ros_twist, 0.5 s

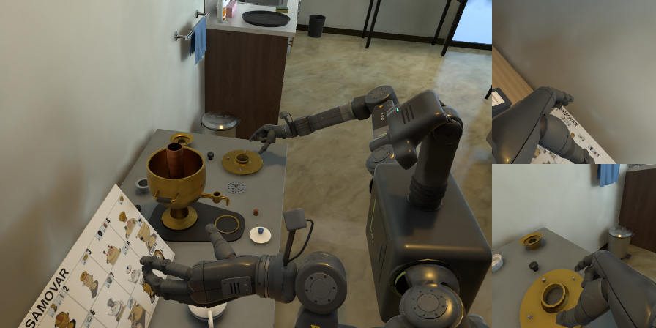R 445 -649 83, 61 36 -71, 51 -86 0, 54, tips 15 -1 125, 15 94 126, 6 43 74, -10 40 66, -21 39 60. L 491 241 465, 73 -64 -24, -66 -75 -1, 96, tips 15 12 123, 21 -106 124, 4 -106 125, -13 -107 122, -28 -104 102. Base. Camera 362 611 921, 8 -80 -60, -99 -14 6

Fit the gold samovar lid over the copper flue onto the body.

right_twist: {linear: {x: 0.042, y: 0.024, z: -0.049}, angular: {x: 0.00, y: 0.00, z: 0.00}}
right_gripper: {position: 0.054}
right_thumb: {thumb_x: 0.000, thumb_y: 0.000, thumb_z: 0.000}
right_index: {index_x: 0.000, index_y: 0.000, index_z: 0.000}
right_middle: {middle_x: 0.000, middle_y: 0.000, middle_z: 0.000}
right_ring: {ring_x: 0.000, ring_y: 0.000, ring_z: 0.000}
right_little: {little_x: 0.000, little_y: 0.000, little_z: 0.000}
left_twist: {linear: {x: -0.001, y: 0.000, z: 0.000}, angular: {x: 0.00, y: 0.00, z: 0.00}}
left_gripper: {position: 0.096}
left_thumb: {thumb_x: 0.000, thumb_y: 0.000, thumb_z: 0.000}
left_index: {index_x: 0.000, index_y: 0.000, index_z: 0.000}
left_middle: {middle_x: 0.000, middle_y: 0.000, middle_z: 0.000}
left_ring: {ring_x: 0.000, ring_y: 0.000, ring_z: 0.000}
left_little: {little_x: 0.000, little_y: 0.000, little_z: 0.000}
cmd_vel: {linear: {x: 0.000, y: 0.000}, angular: {z: 0.000}}
